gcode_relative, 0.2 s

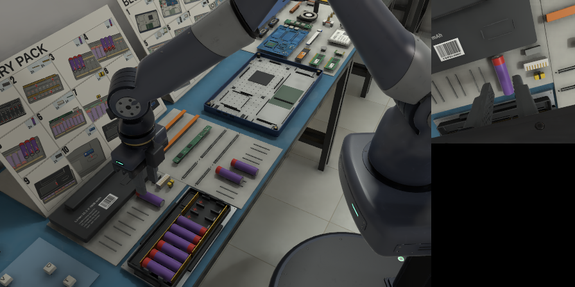R 590 15 56, 0 0 -100, -55 -84 0, 28. Camera 464 591 687, -2 -74 -68, -100 4 -1

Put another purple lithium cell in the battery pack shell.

G91 G1 X-0.1 Y0.4 Z-8.8
